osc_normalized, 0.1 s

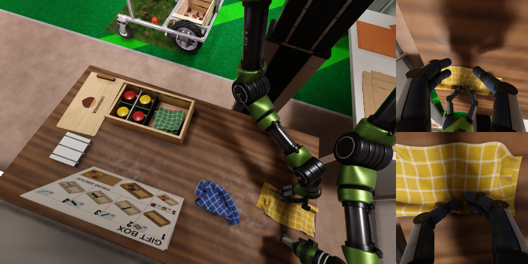R 411 215 18, 28 -7 -96, -1 -100 7, 14, tips 0 -15 143, 12 13 145, -12 20 145. L 563 231 68, -24 7 -97, -1 -100 -7, 40, tips 0 29 145, 12 -28 147, -12 -28 147. Base. Camera 618 -184 813, -41 -8 -91, -35 94 7

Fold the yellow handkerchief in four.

[0.000, -0.002, 0.006, 0.000, 0.000, 0.000, 0.73, 0.000, 0.000, 0.000, 0.000, 0.000, 0.000, 0.000, 0.000, 0.000, 0.000, 0.000, 0.000, 0.000, 0.000, 0.000, 0.38, 0.000, 0.000, 0.000, 0.000, 0.000, 0.000, 0.000, 0.000, 0.000, 0.000, 0.000, 0.000]
